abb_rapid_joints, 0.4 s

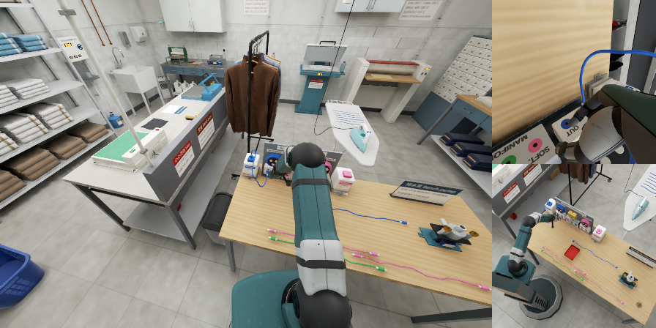R joints 6 56 89 -4 -101, 724 -100 949, 53 -64 -56, 32 76 -57, 17, tips 16 24 124, 16 69 125, 7 43 73. Torso joints 769. Base. Camera 22 167 1726, 72 -5 -69, -7 -100 0
MoveAbsJ [5.5,56.1,89.5,-3.6,-101.3], vmax, fine, tool0;
g_MoveTo 16.9;
Set_thumb [15.8,24.5,124.3];
Set_index [15.5,69.3,125.4];
Set_middle [6.6,43.3,73.3];
Set_torso [768.6];
Set_base [0.0,0.0,0.0];

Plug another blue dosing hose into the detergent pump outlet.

MoveAbsJ [9.8,54.9,92.0,-4.7,-86.6], vmax, fine, tool0;
Set_thumb [15.7,24.3,124.3];
Set_index [15.4,69.9,125.9];
Set_middle [6.6,43.4,73.5];
Set_base [-0.1,0.0,0.0];
